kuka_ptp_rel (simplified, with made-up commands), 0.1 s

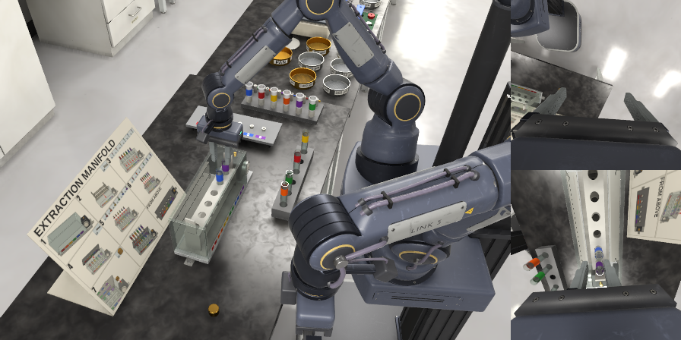R joints -18 43 -12 95 -16 47 124, 499 -144 184, 1 0 -100, 97 -25 1, 28. L joints -9 -12 -32 95 -25 87 -23, 281 450 431, 0 0 -100, 0 100 0, 110. Torso joints 573. Base. Camera 334 807 1115, 5 -70 -71, -100 -8 0

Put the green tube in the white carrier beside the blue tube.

R: PTP_REL {A1 -1.42, A2 -3.02, A3 -0.72, A4 4.45, A5 -0.48, A6 -1.15, A7 1.02}
R: GRIP(34.4)
